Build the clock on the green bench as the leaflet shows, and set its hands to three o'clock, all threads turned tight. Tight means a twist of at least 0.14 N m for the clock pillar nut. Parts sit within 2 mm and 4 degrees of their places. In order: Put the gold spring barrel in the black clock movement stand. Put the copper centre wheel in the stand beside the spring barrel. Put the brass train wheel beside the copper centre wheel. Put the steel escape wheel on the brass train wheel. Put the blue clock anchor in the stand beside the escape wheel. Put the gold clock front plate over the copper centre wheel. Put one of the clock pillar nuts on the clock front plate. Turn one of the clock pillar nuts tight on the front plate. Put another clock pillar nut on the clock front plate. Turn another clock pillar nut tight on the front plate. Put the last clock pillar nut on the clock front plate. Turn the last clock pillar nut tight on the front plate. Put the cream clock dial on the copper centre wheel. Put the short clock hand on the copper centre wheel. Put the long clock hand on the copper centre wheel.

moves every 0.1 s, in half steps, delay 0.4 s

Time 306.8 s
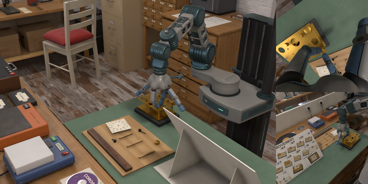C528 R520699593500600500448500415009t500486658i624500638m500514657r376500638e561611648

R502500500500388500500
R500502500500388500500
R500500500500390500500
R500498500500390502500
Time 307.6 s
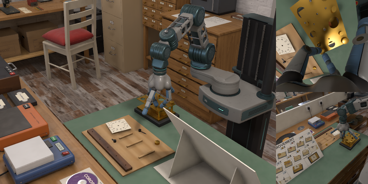C528 R520699593500600500588500452009t500486658i624500638m500514657r376500638e561610648

R500504500500434500500
R500506500t500506500m500496500
R500506500500502502500
R502504500500516500500t500506499m500496500
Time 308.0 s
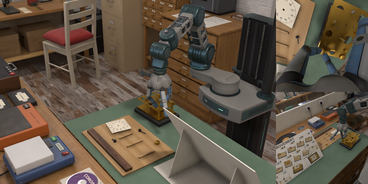C528 R520699593500600500595500531009t500486658i624500638m500514657r376500638e561609648

R502506502500550500500t500502499m500499500
R500506500500584500500t500504498i497500503m500496498r502500502e502510498
R502506500500604500500i495500504r504500504
R502506500500608498500i494500505r505500504
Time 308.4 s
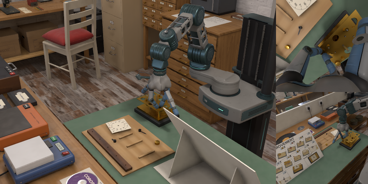C528 R520699593500600500583500556003t500489658i624500638m500512657r376500638e561609648

R500506500500608498500i493500505r504500504
R500506500500608500500r504500503
R502506500500608500500i496500503r505500504
R500506500500606498500
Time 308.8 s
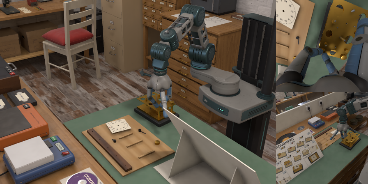C528 R520699593499600500600501509002t500490658i622500640m500511657r378500640e561610648

R500506500500606498500r504500503e500508500
R500506500500608500500i498500502
R500506500500608500500
R500506498500608500500i497500502r502500501
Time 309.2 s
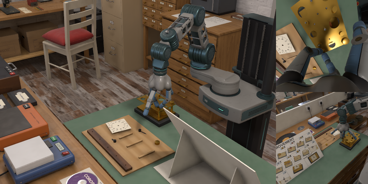C528 R520699593499600500577501437002t500491658i616500644m500511657r383500644e561610648

R498506500498608500500
R498506500498608500500e500508500
R498504500498608498500
R498504500500608498500
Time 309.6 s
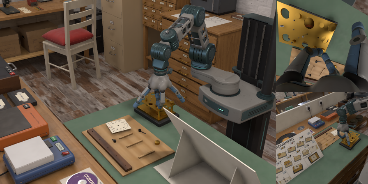C528 R521699593499600500512501401002t500491658i614500646m500512658r386500647e561610648

R498506500500608500500
R498504500500608500500
R498504500500608500500e502508500
R498504500500608500500
